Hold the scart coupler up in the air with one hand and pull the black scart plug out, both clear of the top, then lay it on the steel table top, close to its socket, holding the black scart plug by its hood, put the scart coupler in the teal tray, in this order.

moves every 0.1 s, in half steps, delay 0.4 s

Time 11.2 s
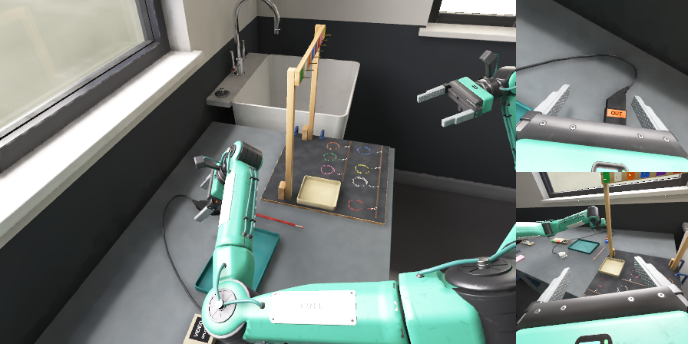C540 R610618450405528485483496598110e701680423 L453672425438578508503492600110e484648329

L501490506
hold
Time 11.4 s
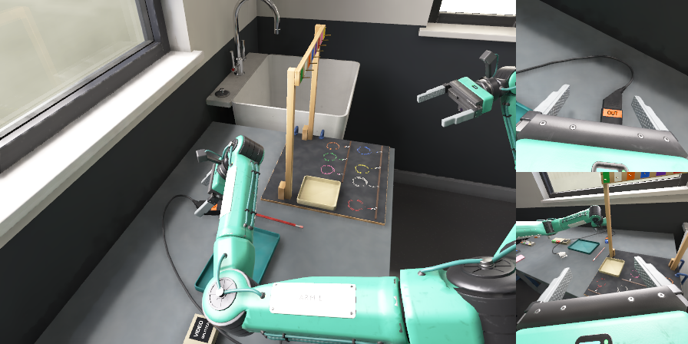C540 R610618450405528485483495598110e701680423 L453670427436577506504495600110e485646332

hold
L502498499500500500466
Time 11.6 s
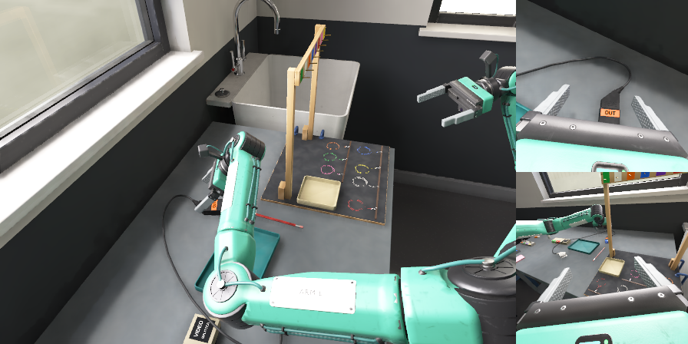C540 R610618450405528485483496598110e701680423 L453669429435576505504498600110e485645334

L499506503
L499520510499498498500
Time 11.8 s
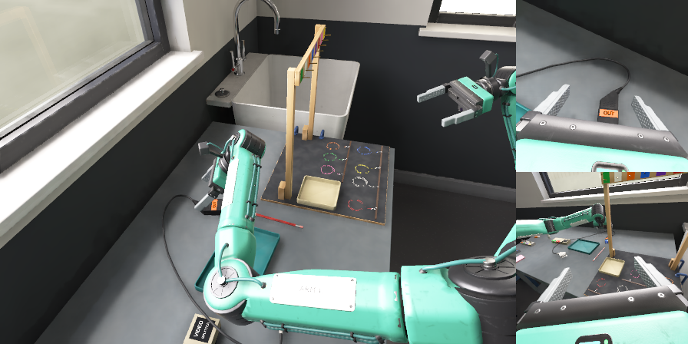C540 R610618450405528485483495598110e701680423 L453669429435576504504498600110e485644335

L497538518498496497500
L494550525498496497500
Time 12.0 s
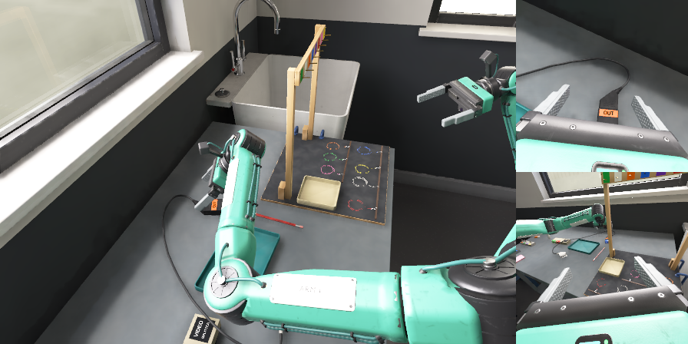C540 R610618450405528485483495598110e701680423 L453669429435576504504498600106e485644335

L497556525498496497500
L498554520498496497500
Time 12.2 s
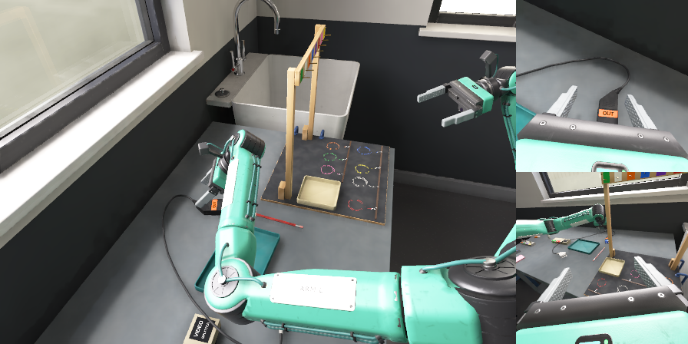C540 R610618449405528485483495598110e701680423 L453670430435576504504498600076e485645335

L500548512
L499540503
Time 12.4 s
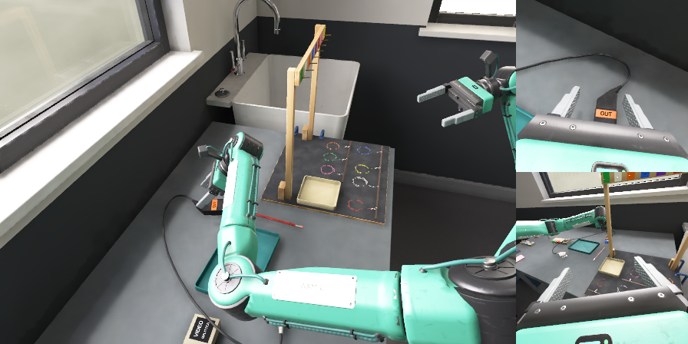C540 R610618450405528485483496598110e701680423 L452677433437578502502499600076e488647340

L500528500
L502518499
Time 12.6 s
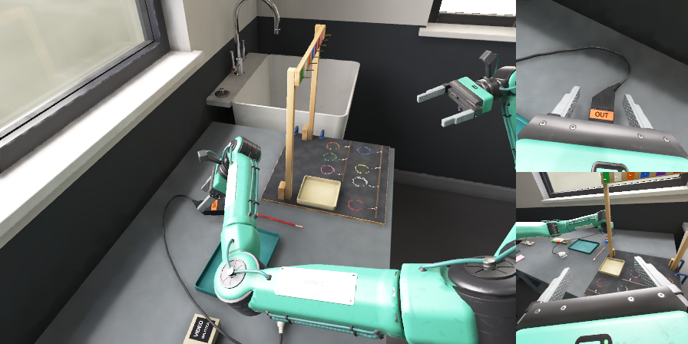C540 R610618450405528485483496598110e701680423 L451684436438579500500500600076e490649343

hold
L503500498
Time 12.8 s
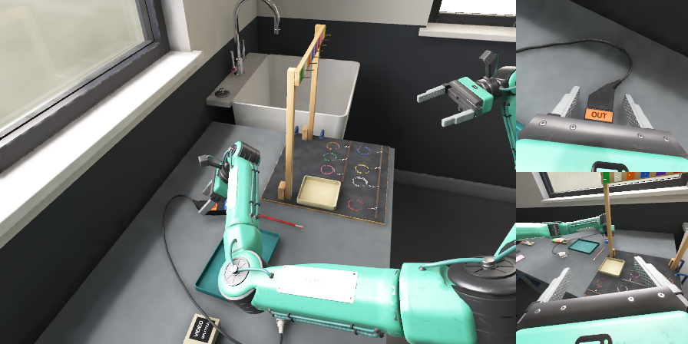C540 R610618450405528485483496598110e701680423 L451688436438579500500500600076e491651343

L502496499500500500460
L502496499500500500460
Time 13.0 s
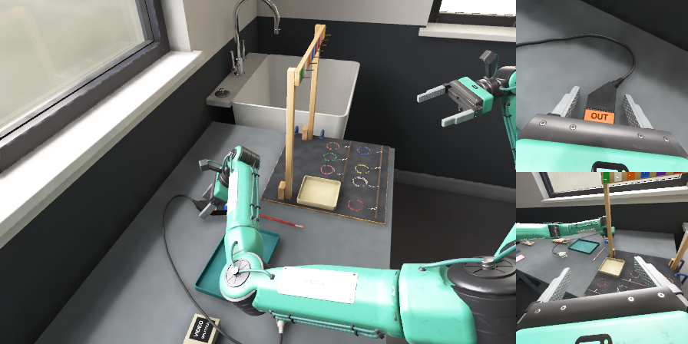C540 R610618449405528485483495598110e701680423 L451691436438579500500500600076e491651343

L502496499500500500460
L502498499500500500490
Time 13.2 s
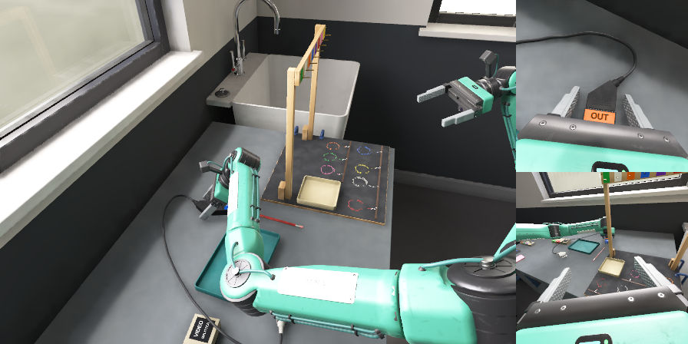C540 R610618450405528485483496598110e701680423 L451691436438579500500500600076e491652343

L502498499500500500490
L502498499503500501490
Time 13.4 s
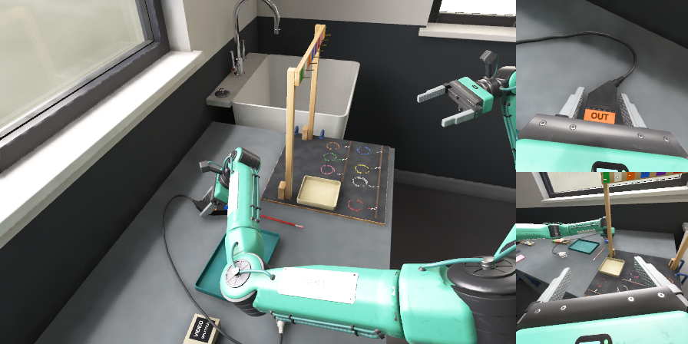C540 R610618450405528485483495598110e701680423 L451691436438579500500500600051e491652343

hold
L502498499500500500500
hold
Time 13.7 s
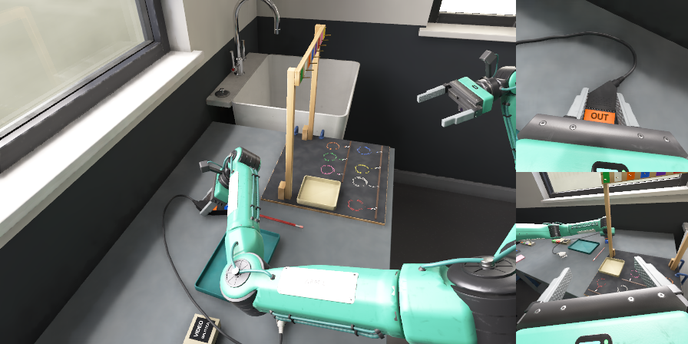C540 R610618450405528485483496598110e701680423 L451691436438579500500500600046e491652343

hold
hold
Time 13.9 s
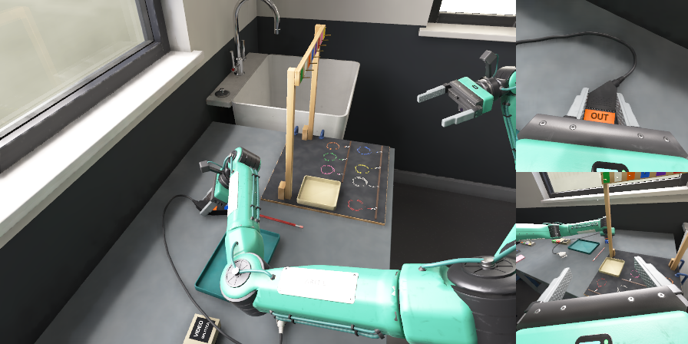C540 R610618450405528485483496598110e701680423 L451691436438579500500500600046e491652343

R492502495 L502490496
R480506491503500501500 L506482494502500499500
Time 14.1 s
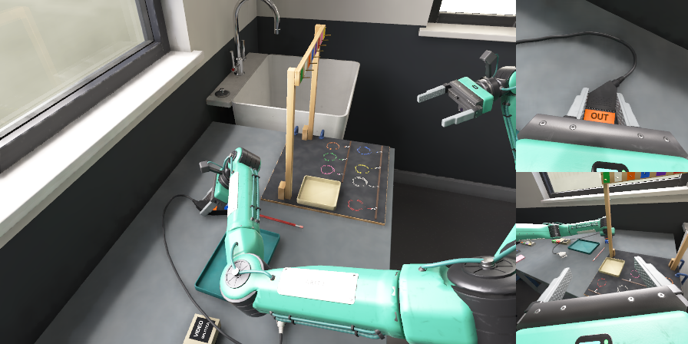C540 R610618449405528485483495598110e701680423 L451691436438579500500500600046e491652343

R460512480506502499500 L509468492503500498500
R441520472510502497500 L514456489503500498500
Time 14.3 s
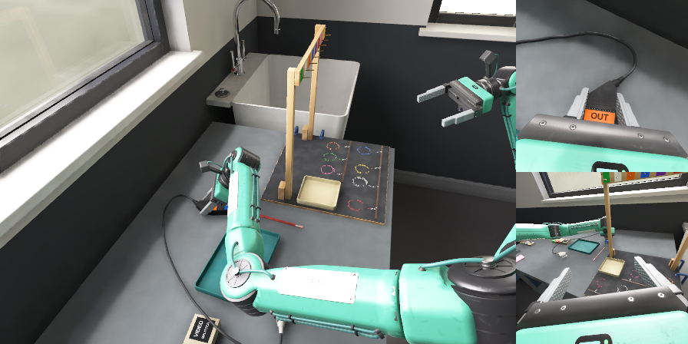C540 R610618450405528485483496598110e701680423 L451691436438579500500500600046e491652343

R425526466511504496500e455512492 L520452483507498496500
R414530463511504496500 L525456480510498494500
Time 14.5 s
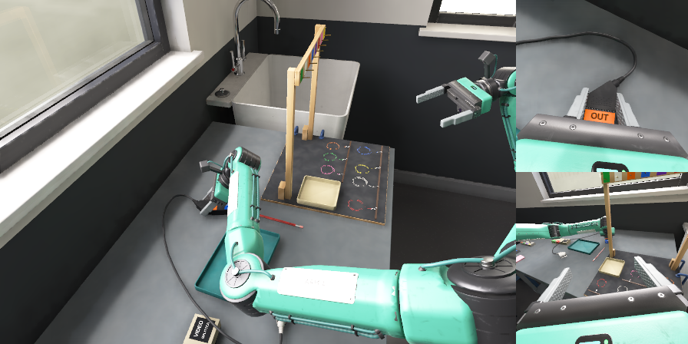C540 R608619449405528485483495598110e700680422 L451690436438579500500500600046e491652343

R411532460512504497500 L528464476512500493500
R412532462512504497500 L534472475514500492500
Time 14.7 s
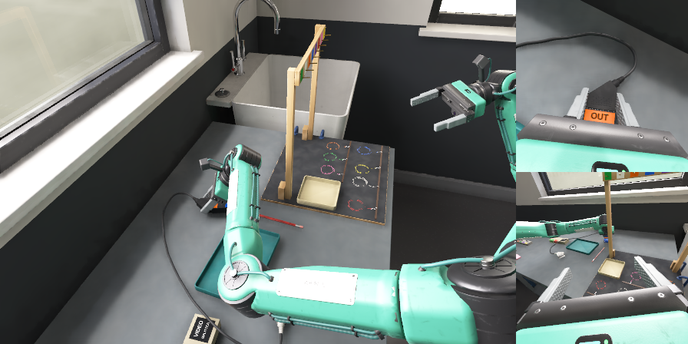C540 R603621447405529486483493598110e699681422 L452687435439579501500498600046e490651342

R412532462512504497500e442508486 L537478473515498491500
R410530463511504496500e439508483 L537480473515498491500
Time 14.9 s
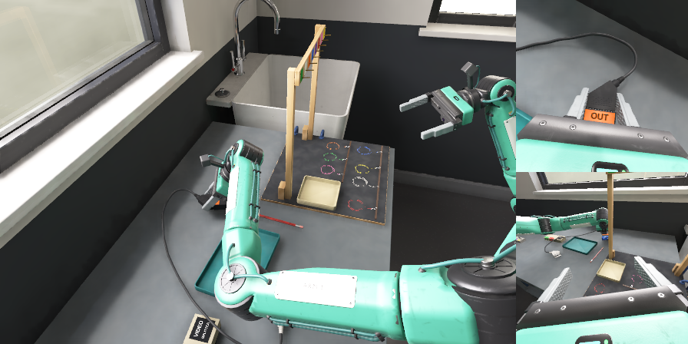C540 R591625442406532489485488598110e691682421 L455681433441581504499494600046e488649338

R409532461511504496500e439504483 L537482473515500491500
R411532460514504496500e440502482 L537482473515500491500
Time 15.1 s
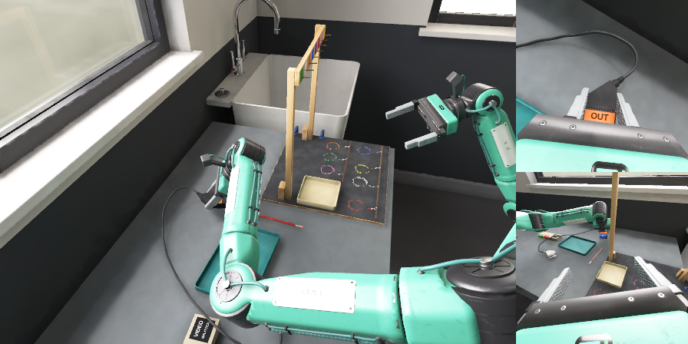C540 R581629438406533492486483598110e686683419 L459678430443582509499489599046e486649334

R411532460514504496500e441502480 L537480473517500490500
R410532463511504496470e438498479 L537480473517500490500
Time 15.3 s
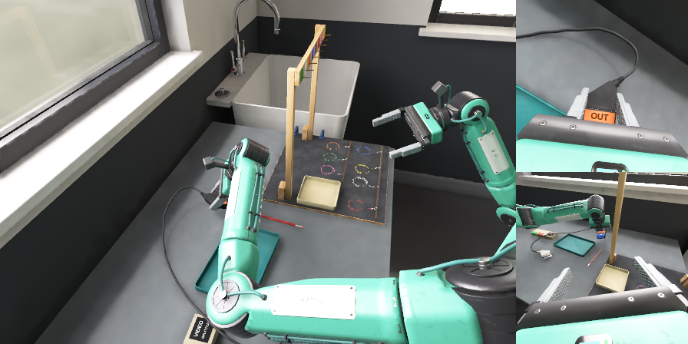C540 R571632434407535495487479597110e679684418 L463676427446583514498483598046e485650329

R410532463511504496500e437496477 L537480473517500490500
R410530463512504497500e439496476 L537482473515498491500
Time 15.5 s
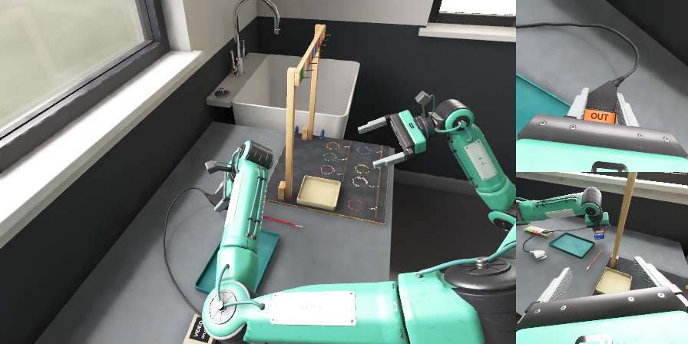C540 R561636430407537498488475596110e673685416 L467674424449584519498477597046e484650324

R412530462512504497500e438492474 L537480473515498491500
R412532462511504496500e440488478 L537480476515500491500
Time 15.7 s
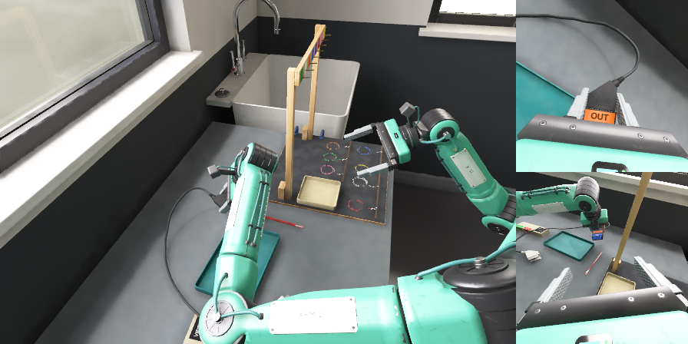C540 R550640426408539501489471595100e666684413 L471672421452584525497470595046e483650319

R412532462513504494500e451468504 L532482476514500492500
R413532464512504497500e459448529 L527484479512500493500
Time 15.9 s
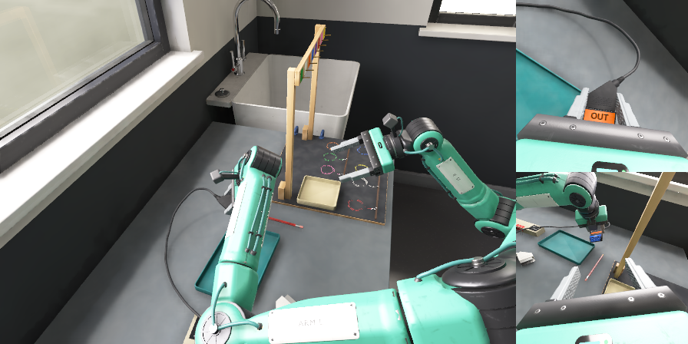C540 R540643422408540504490466594080e659684411 L474670419455584529495465593046e483649315

R421528470511504498500e463442536 L521488488509500495500
R435524474510502497500e463446527 L514492492505500497500
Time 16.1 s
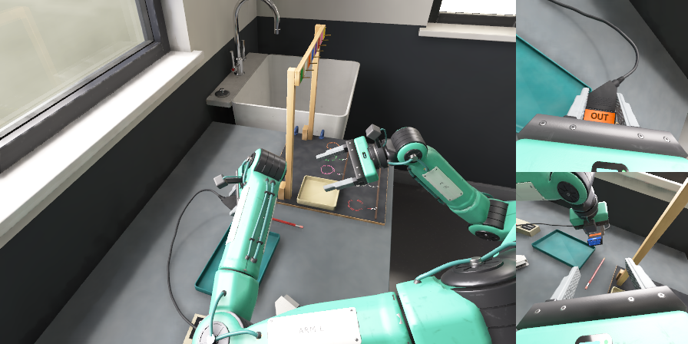C540 R530647417409541507490463592080e653683408 L478668416458584534494459591046e482648310

R456516482e471458518 L509494495
R475508489502502499500e483472510
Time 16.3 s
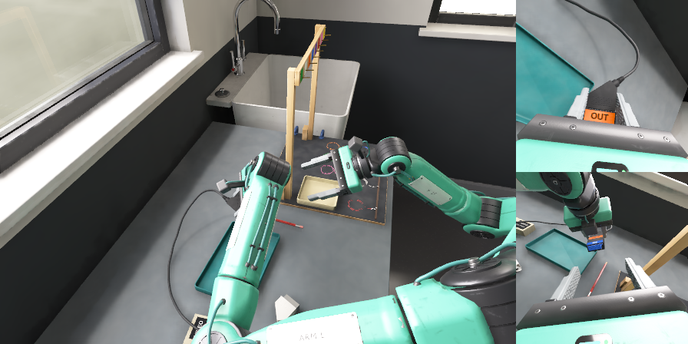C540 R520650413410542510491458590080e648677411 L481667413460583538492455589046e482647306

R491502496
R500500500
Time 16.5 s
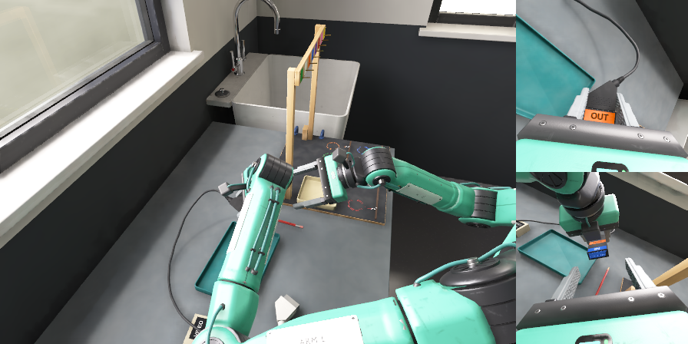C540 R514653411410542512491456589080e646675413 L482666413461583540492454588046e481647305

hold
hold
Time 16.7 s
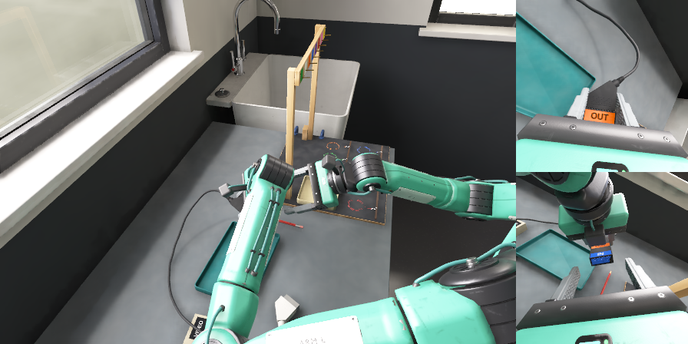C540 R509654409411543514491454588080e642669415 L483666413462583540492453588046e481647304

hold
hold
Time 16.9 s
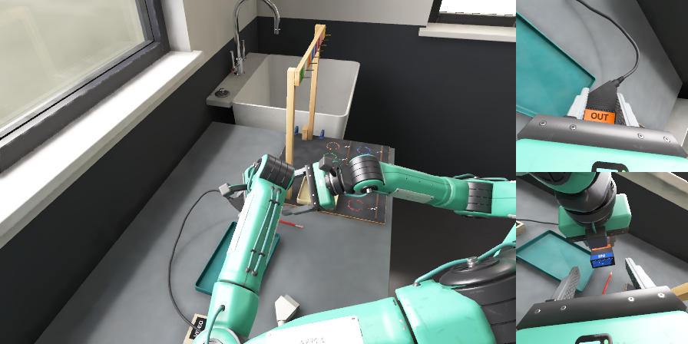C540 R509655409411543514492454588080e642668415 L483666413462583540492454588046e481647304

R503496498
R506496499
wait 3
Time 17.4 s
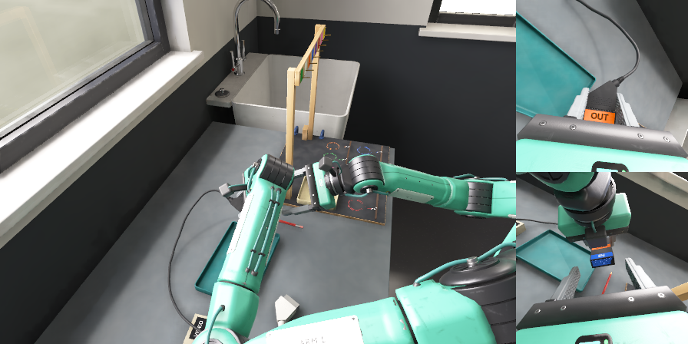C540 R509655409411543514492454588080e642668415 L483666413462583540492454588046e481647304

R492502498502500499492e493490504
R481506500e487478510
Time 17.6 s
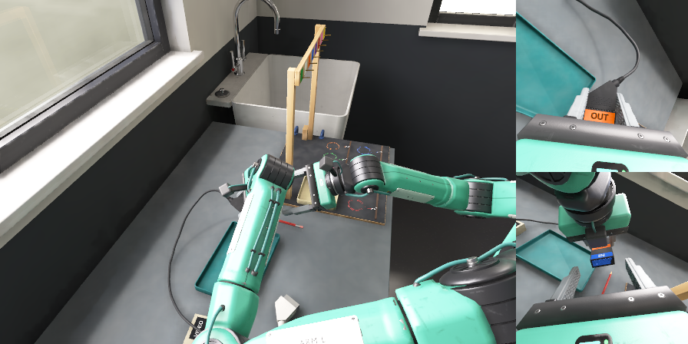C540 R509654409411543514492454588080e642668415 L483666413462583540492454588046e481647304

R464512503e479470508
R454518505e470472497
R455520504e470470497
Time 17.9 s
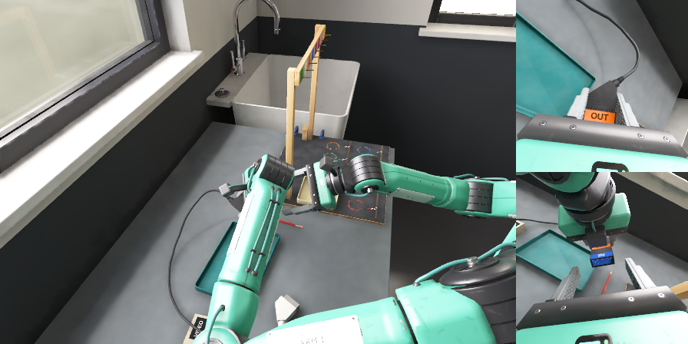C540 R509655409411543514492454588080e642668416 L483666413462583540492454588046e481647305

R463518504e476468503
R474510504e479476501
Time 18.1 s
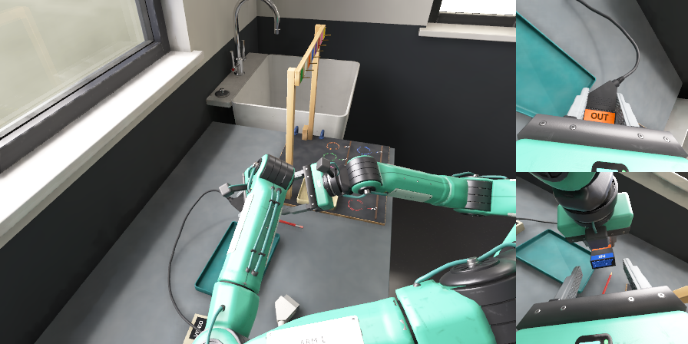C540 R506656409411543514491453588072e640664417 L483666413462583540492454588046e481647305

R485506502
hold
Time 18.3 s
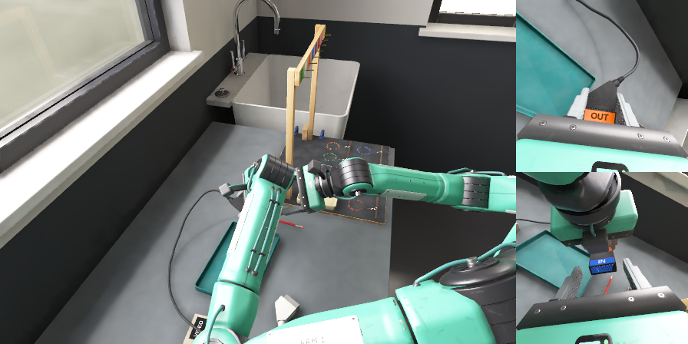C540 R500658410411544514491454588072e636661416 L483666413462583540492454588046e481647305

hold
R502496499501500502460
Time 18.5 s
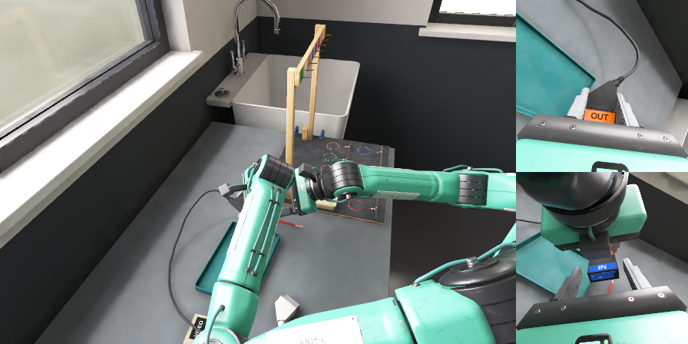C540 R496661411411543514491454588072e634659416 L483666413462583540492454588046e481647305

R502498499501500502460
R503498498500500500460
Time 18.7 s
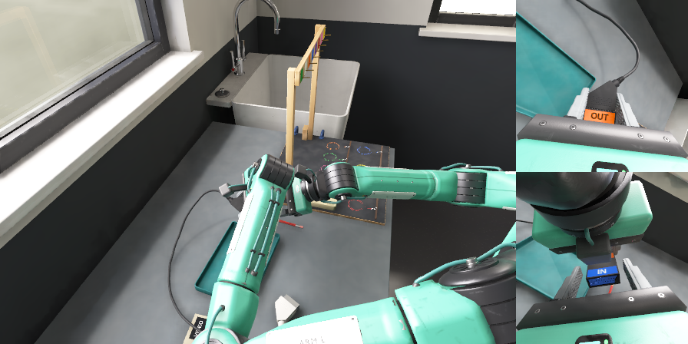C540 R495661411411544514491454588072e634658416 L483666413462583540492454588046e481647305

R502498496500500500490
R502498496500498500490 L502496499502500499500
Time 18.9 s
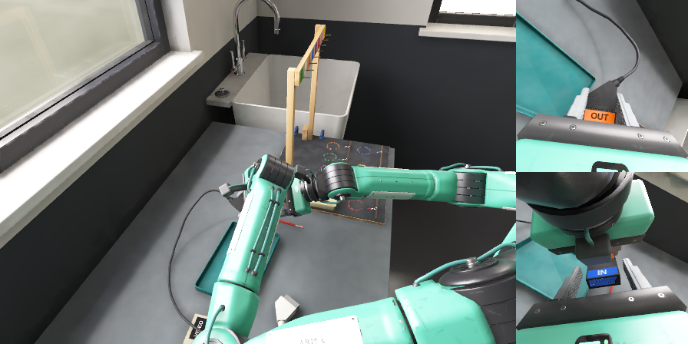C540 R494661411411543514491454588072e633658416 L483666413462583540492454588046e481647305

R503498498500498500490
hold
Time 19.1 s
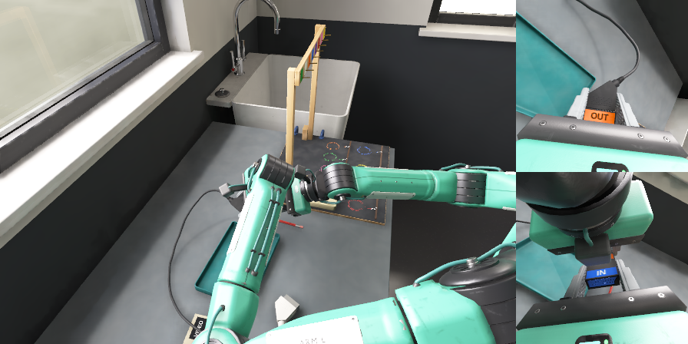C540 R494661411411543514492453588050e633659416 L483666413462583540492454588046e481647304

L502496499500500500500
hold
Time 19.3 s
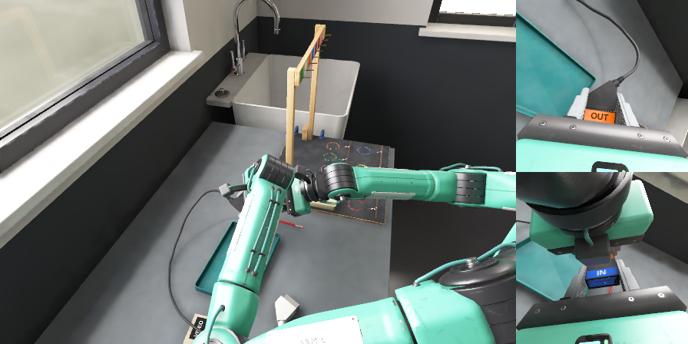C540 R494661411411543515492453588050e633659416 L483666412462583540492454588046e481647304

hold
hold
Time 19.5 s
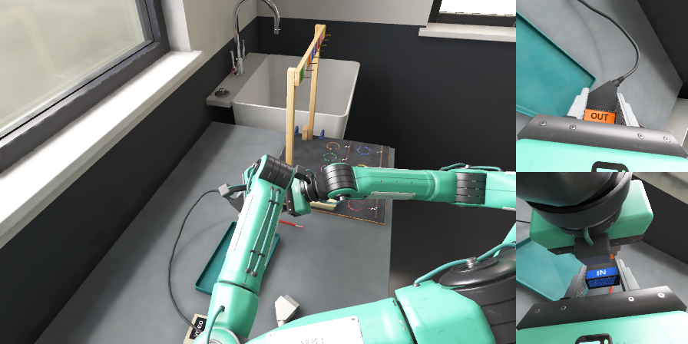C540 R494661411411543514491453588050e633658416 L483666412462583540492454588046e481647304

L497498499
L493498500501498502500
L484500500
L477502500499498503500
L467504499
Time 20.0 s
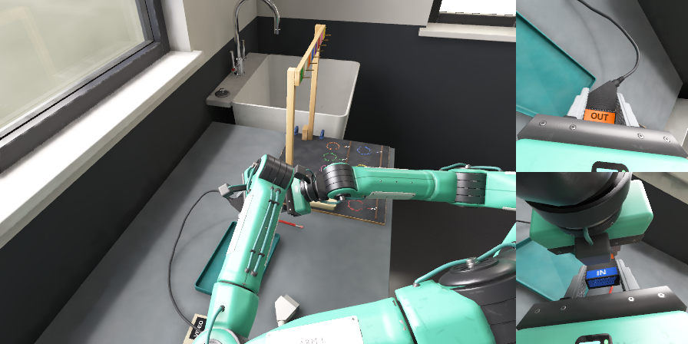C540 R494661411411543514491453588050e633658416 L483666413462583540492454588046e481647304

L460506499
L461508500500496504500
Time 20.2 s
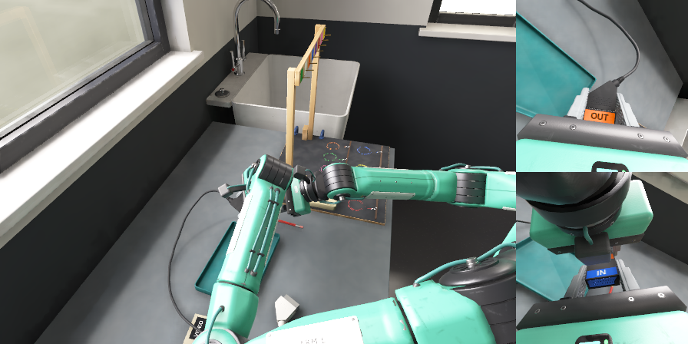C540 R494661411411543514491453588050e633658416 L482666413462583540492453588046e481647304

L479506501
R502496499 L490500499
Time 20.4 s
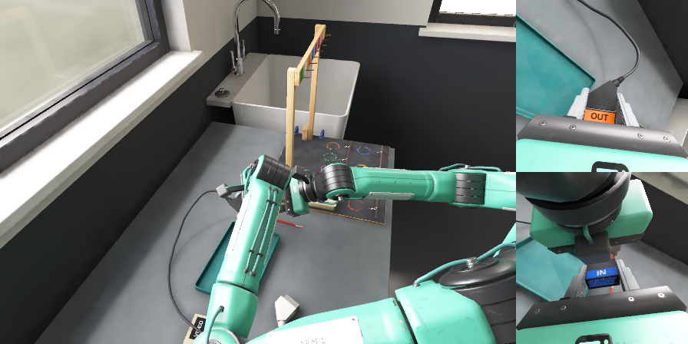C540 R493662411410542514492453588050e633658415 L481667413463584541492454588046e481646303

hold
hold
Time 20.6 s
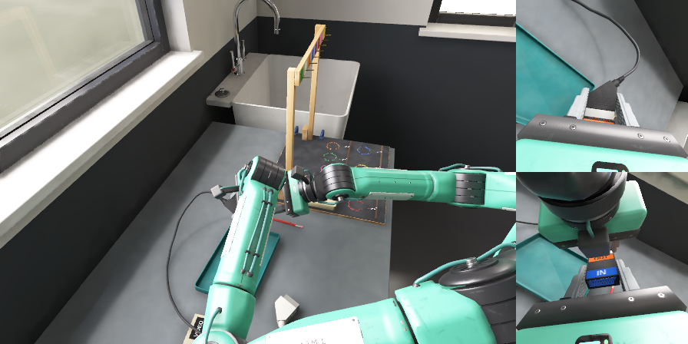C540 R494661411411543514491453588050e634658416 L476668413461583540491454588046e481646303

hold
hold
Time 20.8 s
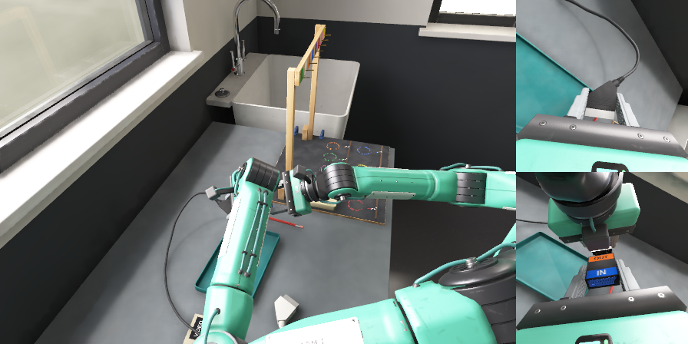C540 R495661411411543514491453588050e634658416 L473669413461583540491453588046e481645302

R508498498 L498504501495500503500
R516498495 L489510502490502506500
